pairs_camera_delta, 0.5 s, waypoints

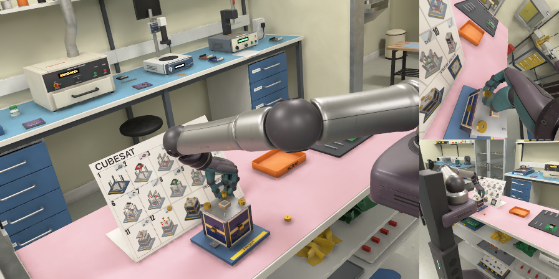R 40 149 1117, 15 90 41, 84 -33 43, 13, tips 15 32 124, 24 59 125, 7 61 125, -10 43 56, -22 42 51. Base. Camera 1585, -14 -90 -41

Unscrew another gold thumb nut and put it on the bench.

position x=+0 y=+0 z=-1 rotation rx=+4.4 ry=+27.8 rz=+12.8 grip=+16 thumb thumb_x=-1 thumb_y=-8 thumb_z=+0 index index_x=-1 index_y=+10 index_z=+0 middle middle_x=+0 middle_y=+7 middle_z=+0 ring ring_x=+0 ring_y=-2 ring_z=+6 little little_x=+0 little_y=-2 little_z=+5 | base forward=+0 left=+0 turn_left=+0.0
